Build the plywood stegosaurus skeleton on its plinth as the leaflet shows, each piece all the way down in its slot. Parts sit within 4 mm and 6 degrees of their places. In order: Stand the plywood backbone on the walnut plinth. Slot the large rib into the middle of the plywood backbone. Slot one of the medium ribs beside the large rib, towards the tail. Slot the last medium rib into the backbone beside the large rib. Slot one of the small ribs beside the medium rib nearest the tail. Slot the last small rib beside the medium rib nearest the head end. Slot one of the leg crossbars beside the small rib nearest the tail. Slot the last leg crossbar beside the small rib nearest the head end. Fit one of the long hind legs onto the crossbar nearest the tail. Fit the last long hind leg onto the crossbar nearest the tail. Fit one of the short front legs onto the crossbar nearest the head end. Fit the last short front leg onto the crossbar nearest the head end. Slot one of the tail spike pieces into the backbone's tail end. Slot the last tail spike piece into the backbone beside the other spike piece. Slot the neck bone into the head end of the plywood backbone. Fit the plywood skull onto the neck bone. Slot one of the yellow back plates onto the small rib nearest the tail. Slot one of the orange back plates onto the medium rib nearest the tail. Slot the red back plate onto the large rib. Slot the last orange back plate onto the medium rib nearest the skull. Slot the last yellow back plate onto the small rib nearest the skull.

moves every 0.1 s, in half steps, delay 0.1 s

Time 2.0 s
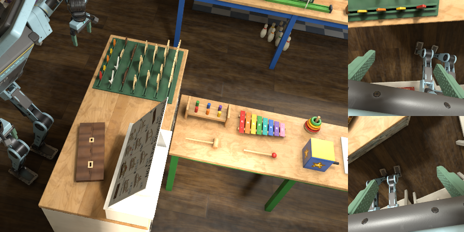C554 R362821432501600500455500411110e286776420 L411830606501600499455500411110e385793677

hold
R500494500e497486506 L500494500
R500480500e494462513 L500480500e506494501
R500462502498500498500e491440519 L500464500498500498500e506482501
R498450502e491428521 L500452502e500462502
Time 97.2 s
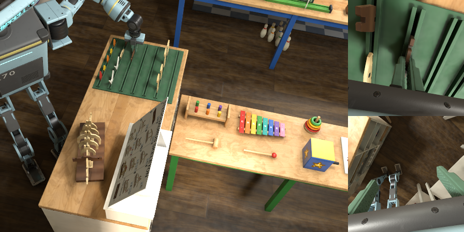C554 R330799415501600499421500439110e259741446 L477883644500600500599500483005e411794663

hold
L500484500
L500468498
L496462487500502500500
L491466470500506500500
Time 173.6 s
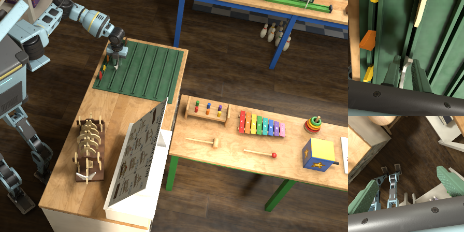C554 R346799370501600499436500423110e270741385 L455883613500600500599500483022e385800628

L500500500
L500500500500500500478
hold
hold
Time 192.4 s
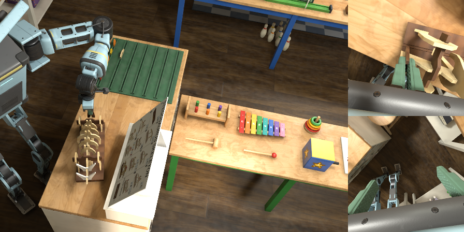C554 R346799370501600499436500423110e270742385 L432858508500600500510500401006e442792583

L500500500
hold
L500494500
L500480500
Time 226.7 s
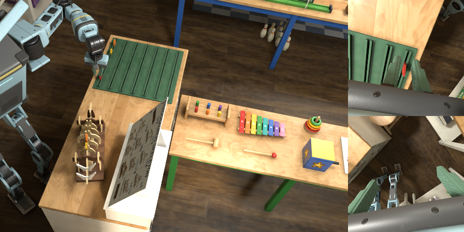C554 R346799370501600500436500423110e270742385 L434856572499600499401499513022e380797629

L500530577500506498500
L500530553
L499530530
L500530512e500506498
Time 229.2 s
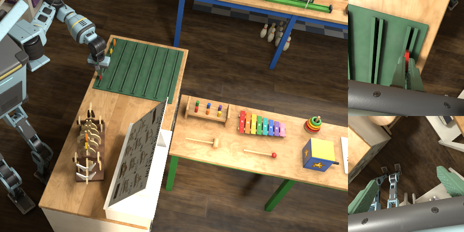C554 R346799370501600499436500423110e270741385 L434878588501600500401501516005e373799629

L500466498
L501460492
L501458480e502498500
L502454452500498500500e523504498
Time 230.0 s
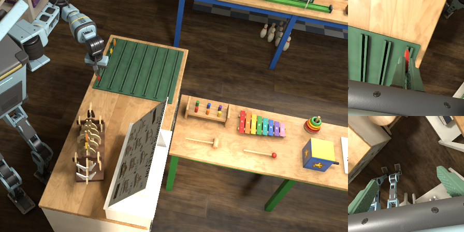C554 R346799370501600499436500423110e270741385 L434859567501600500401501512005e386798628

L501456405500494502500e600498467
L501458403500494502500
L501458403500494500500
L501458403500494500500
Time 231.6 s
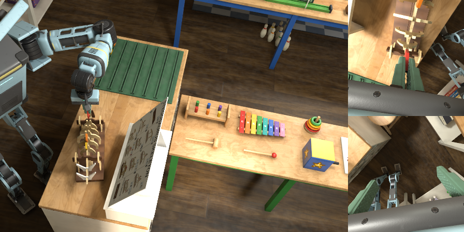C554 R346799370501600499436500423110e270741385 L435824480499600500400499493005e448776555

L501474427e499476429
L502488448498498500500
L501504468
L501516484
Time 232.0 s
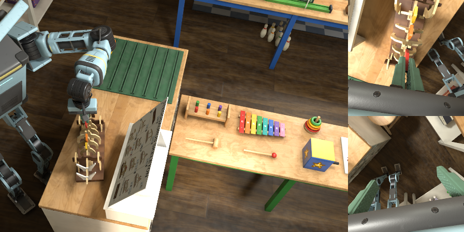C554 R346799370501600499436500423110e270741385 L435821468500600500400500491005e448773543

L501522496
L500516500
hold
L500500500500498500500
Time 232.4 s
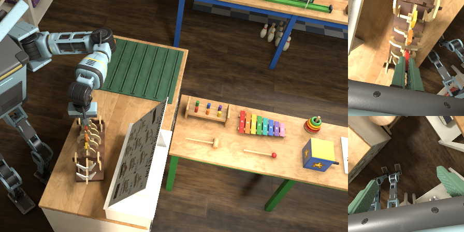C554 R346799370501600499436500423110e270741385 L435824467500600500400500491005e449775543

hold
L500500500500500500500
L500502502
L500506502
L500510500
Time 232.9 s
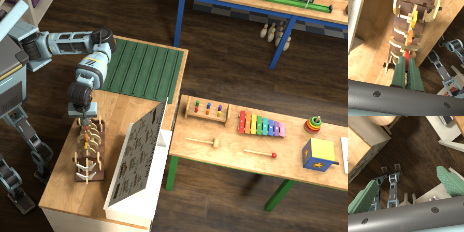C554 R346799370501600499436500423110e270741385 L435824468500600500400500490005e449775543

L500516500
L498522500
L500526500
L500526500
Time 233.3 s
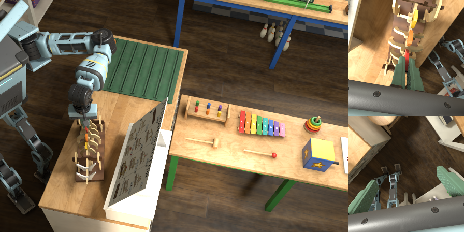C554 R346799370501600499436500423110e270741385 L435828468500600500400500490005e449777543

L500526500
L500524500
L500516500
hold
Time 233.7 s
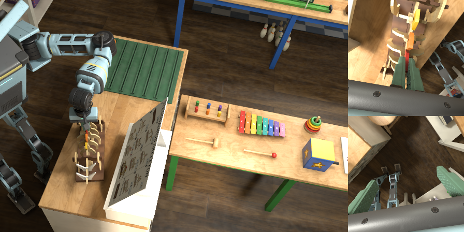C554 R346799370501600499436500423110e270741385 L435833467500600500400500490005e449779543

hold
hold
L500504502500500500517
hold
L500504500
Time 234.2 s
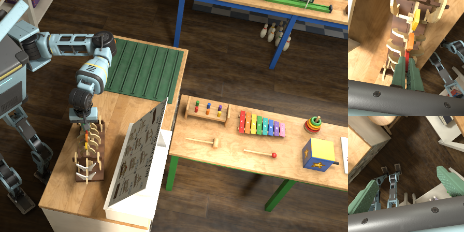C554 R346799370501600499436500423110e270742385 L435834468500600500400500490018e450780543

hold
L500490500
L502472500
L502456498
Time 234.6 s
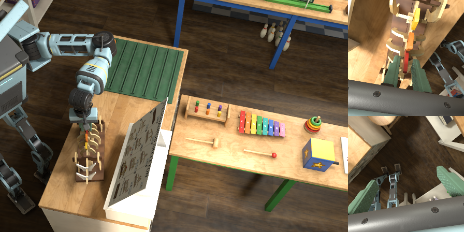C554 R346799370501600499436500423110e270741385 L435832468500600500400500490022e449779543

L500450500e494472497
L499454506e495474505
L501470520e497486518
L503490545502502500500e500498540
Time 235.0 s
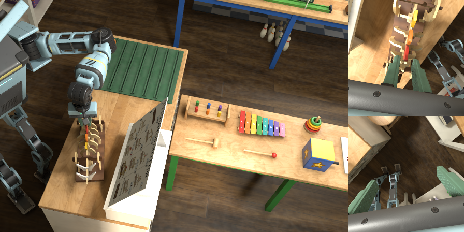C554 R346799370501600499436500423110e270741385 L435822469500600499400500490022e449774545

L504510576500504500500e499512571
L505520596500504500500e495518596
L506522604500504502500
L506524606500504502500
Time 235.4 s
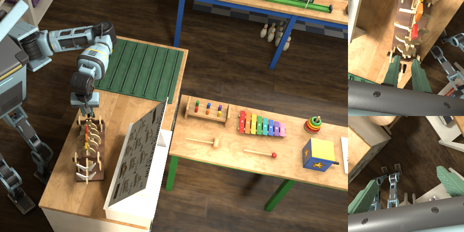C554 R347799370501600499436500423110e270742385 L436825486500600500400500493022e447778565

L506522606500504500500
L504522604502504500500
L504524604502504500500
L506524606502504500500
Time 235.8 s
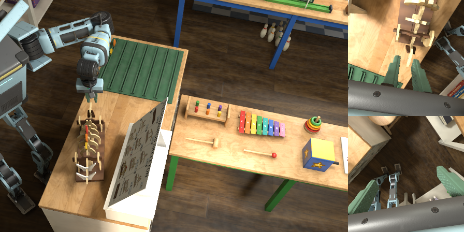C554 R346799370501600500436500423110e270742385 L437830509500600499400500496022e439785588

L506524606502504500500
L506524604500504500500
L506524604500504500500
L506524604502504502500
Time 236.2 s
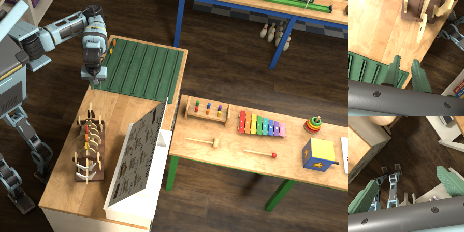C554 R346799370501600500436500423110e270742385 L439836532500600499400500499022e421792610

L506524604502504500500e406532568
L506524604500504500500e402536557
L506524604500506500500e404532546
L506524604e405522538
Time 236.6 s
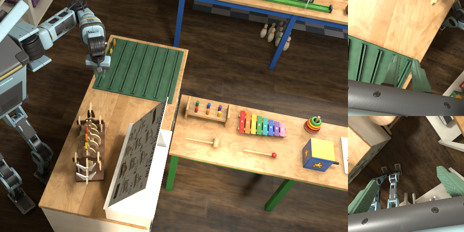C554 R346799370501600500436500423110e270741385 L440841556500600499400500502022e400799623

L506524604502504500500e408518532
L506524604502504500500e415514523
L506524604500504500500e425510514
L506524606502504500500e434512510
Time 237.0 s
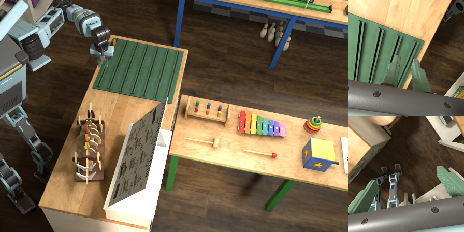C554 R346799370501600499436500423110e270741385 L441846579500600499400500505022e381803628

L507524606502506500500e442508507
L508524604e453502505
L506524604500504500500e461502502
L506524604500504498500e467500501
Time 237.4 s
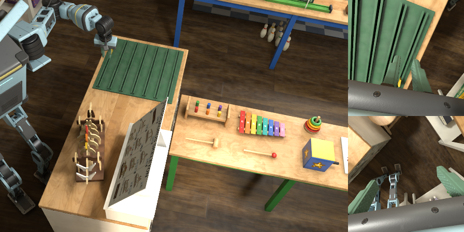C554 R346799370501600499436500423110e270741385 L442852602499600499400499509022e370804629

L506524604502504498500e476502500
L508524604502504500500e488502500
L508524604500506500500e498502500
L508524604e504500501
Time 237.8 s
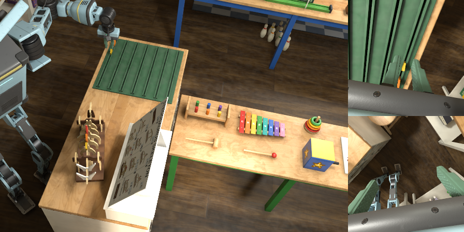C554 R346799370501600499436500423110e270742385 L444857625500600499401500512022e367804629

L508524604502504500500e512500500
L508524601502504500500e522500499
L508526590502504500500e529502498
L507524570e527504498
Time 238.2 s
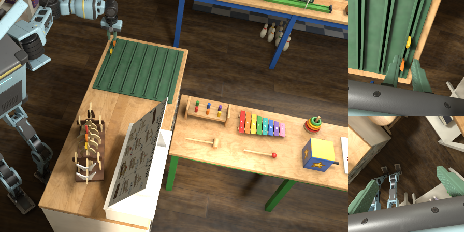C554 R346799370501600499436500423110e270741385 L445863648499600499401499515022e372805629

L505524547502502498500e517510497
L504526525e512510498
L503528509
L504522501
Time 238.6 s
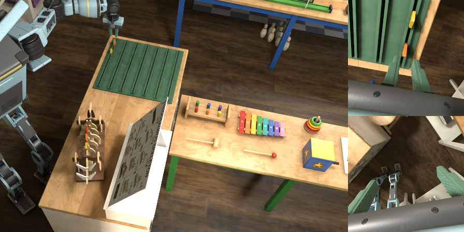C554 R346799370501600499436500423110e270741385 L445869657500600500401500516022e374806628

L502512498500500500500
hold
hold
L500510500498500498500
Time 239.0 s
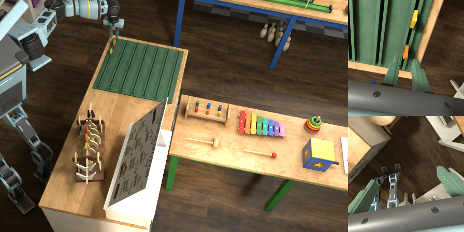C554 R346799370501600499436500423110e270741385 L445871657500600500401500516022e375807628

L500522500
L500530500500500498500
L500530500500500498500
L500526500
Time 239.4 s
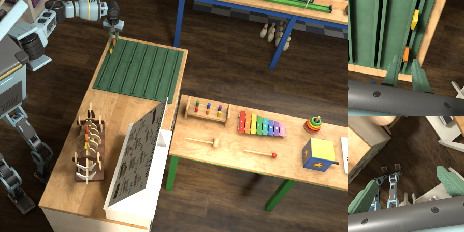C554 R346799370501600499436500423110e270741385 L446876657501600500401501516022e375809628

L500520500
L500512500
hold
hold
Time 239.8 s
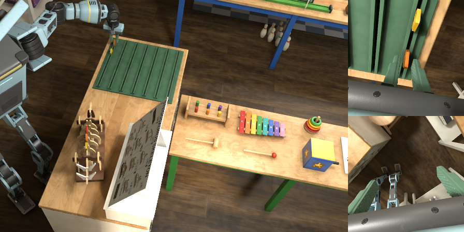C554 R346799370501600499436500423110e270741385 L446880657501600499401502516022e375810627

L500500500500500500478
hold
hold
hold
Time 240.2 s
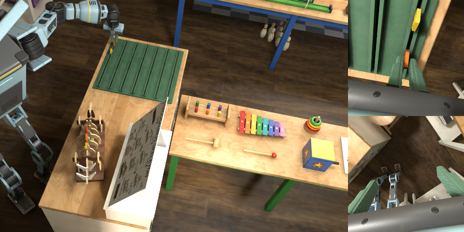C554 R346799370501600499436500423110e270741385 L445880657501600499401502516005e375810627

hold
hold
L500482498
L500464498
L499456494
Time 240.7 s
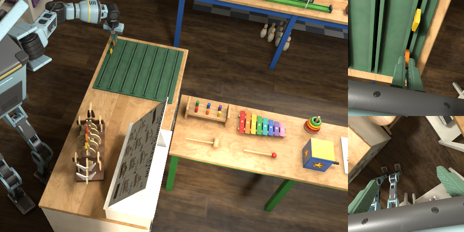C554 R347799370501600499436500423110e270741385 L446877657501600499401502516005e375809628

L499456482
L497456453500498500500e475494502
L496456424500496500500
L493458406500496502500
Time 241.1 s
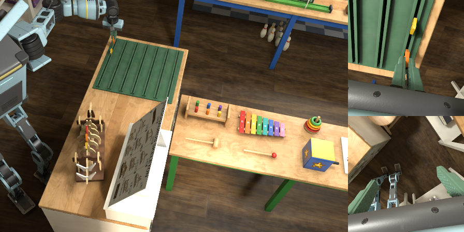C554 R346800370500600499436500423110e270742385 L445867650502600500401502515005e370806629

L492460396498496502500
L493466394498494500500e484494501
L494468394e492500501
L493470392498496502500e502502500
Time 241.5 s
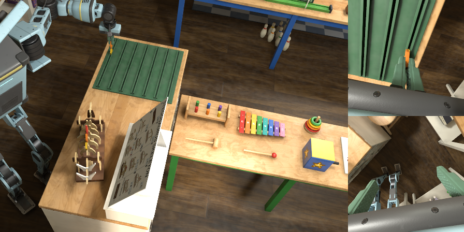C554 R346799370501600499436500423110e270741385 L444858627502600500401502512005e366804629

L493472392498494502500e512502500
L495472392e524498500
L495472392500496502500e532496501
L493472392500496502500e543496499
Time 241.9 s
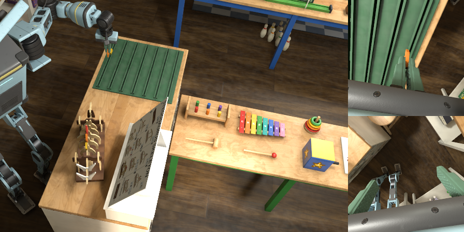C554 R346799370501600499436500423110e270741385 L442852604501600500400501509005e371804629

L493472392498496500500
L493470394498494500500e559468495
L493472392
L493474392500496502500
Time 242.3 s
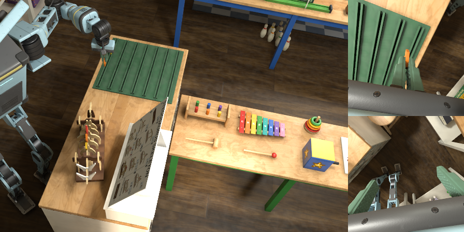C554 R346799370501600499436500423110e270741385 L441846580501600500400501505005e383799628

L495472392500496502500
L494470394498496500500
L493472394498494500500e600490457
L493472394
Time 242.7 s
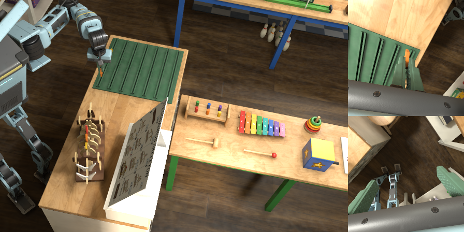C554 R347799370501600499436500423110e270741385 L439839556501600500400501502005e404796621

L494472394500496500500
L494472394500494500500
L494472394
L493472394498496502500
